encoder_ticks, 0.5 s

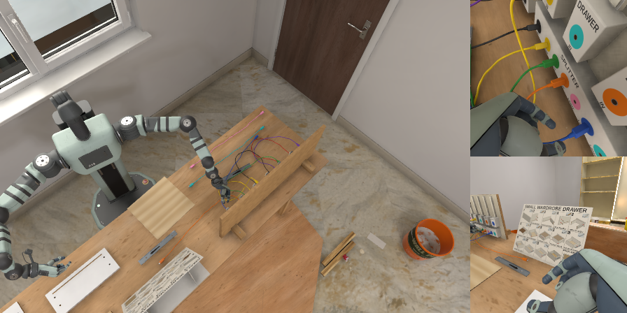R joints 88 69 98 70 64 -52 -80, 496 -325 236, -31 72 -62, 91 41 1, 15, tips 12 20 105, 12 59 105, 5 37 62, -8 34 55. L joints 102 67 54 79 37 7 50, 583 487 87, 75 -38 -55, 11 -74 66, 9, tips 9 -25 103, 13 -56 105, 5 -37 54, -8 -35 49. Torso joints 746. Base. Camera 1157 87 1892, -38 29 -88, 53 84 5
3049,2830,3166,2847,2781,1459,1141,15,12,20,105,12,59,105,5,37,62,-8,34,55,3203,2812,2665,2949,2463,2129,2616,9,9,-25,103,13,-56,105,5,-37,54,-8,-35,49,746,0,0,2048

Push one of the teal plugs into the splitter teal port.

3050,2827,3163,2843,2781,1458,1140,15,12,20,104,12,59,105,5,36,63,-8,34,55,3296,3101,2621,3178,2344,2131,2120,15,12,-20,105,13,-59,106,5,-37,61,-8,-34,55,746,0,0,2048
